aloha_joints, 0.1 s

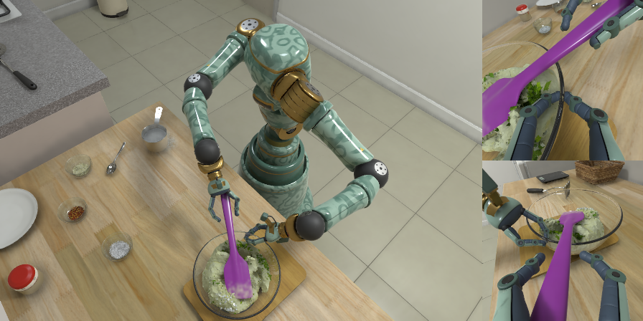R joints 90 -23 -86 60 87 -33 82, 366 357 123, 4 86 -50, 100 -6 -2, 37, tips 0 -25 97, 0 24 96. L joints 136 122 -119 107 113 -58 23, 332 414 88, 71 -42 -57, -62 -75 -22, 0, tips 0 5 96, 0 -5 97. Torso joints 241. Camera 503 723 890, -25 -54 -80, -91 40 2
[2.375, 2.129, -2.083, 1.870, 1.971, -1.018, 0.410, 0.00, 0.000, 0.005, 0.096, 0.000, -0.005, 0.097, 1.565, -0.395, -1.501, 1.050, 1.515, -0.571, 1.423, 0.45, 0.000, -0.025, 0.097, 0.000, 0.024, 0.096, 0.241]

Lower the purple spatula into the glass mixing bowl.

[2.375, 2.129, -2.081, 1.871, 1.971, -1.019, 0.411, 0.00, 0.000, 0.006, 0.096, 0.000, -0.005, 0.096, 1.596, -0.364, -1.486, 1.101, 1.508, -0.590, 1.462, 0.71, 0.000, -0.035, 0.097, 0.000, 0.034, 0.097, 0.241]
